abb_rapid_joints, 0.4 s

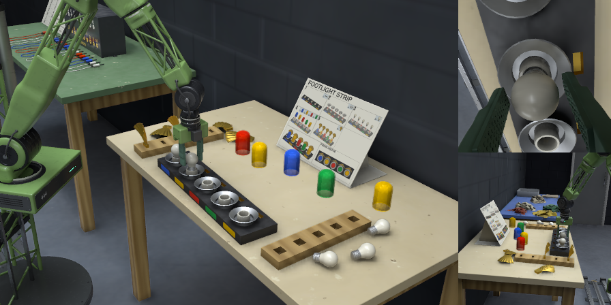R joints -7 27 123 0 31 -132, 680 77 86, 0 0 -100, 65 76 0, 57. Torso joints 547. Base. Camera 1202 -1546 959, -21 87 -44, 97 23 0
MoveAbsJ [-7.1,26.9,122.8,-0.1,30.6,-132.3], vmax, fine, tool0;
g_MoveTo 57.0;
Set_torso [546.6];
Set_base [0.0,0.0,0.0];

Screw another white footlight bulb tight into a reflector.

MoveAbsJ [-7.2,26.9,122.8,-0.2,30.6,-139.3], vmax, fine, tool0;
Set_base [0.0,-0.2,0.0];
